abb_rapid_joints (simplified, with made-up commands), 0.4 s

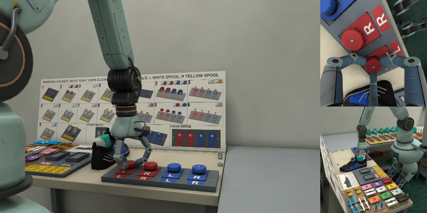R joints 4 28 122 1 21 -123, 383 -26 24, 0 0 -100, -46 89 0, 33, tips 0 -25 132, 21 11 133, -22 12 132. Torso joints 261. Base. Camera -264 -337 265, 95 31 -10, 30 -95 -4
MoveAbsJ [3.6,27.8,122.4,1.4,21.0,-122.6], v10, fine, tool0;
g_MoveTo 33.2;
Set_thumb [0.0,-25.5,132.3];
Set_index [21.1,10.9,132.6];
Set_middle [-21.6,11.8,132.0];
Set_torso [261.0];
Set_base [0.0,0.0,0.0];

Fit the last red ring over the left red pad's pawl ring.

MoveAbsJ [3.6,27.9,122.4,1.5,21.0,-122.6], v10, fine, tool0;
g_MoveTo 42.1;
Set_thumb [0.0,-29.5,132.2];
Set_index [24.6,13.2,132.6];
Set_middle [-25.1,14.0,132.1];
Set_base [-0.2,-0.1,0.0];
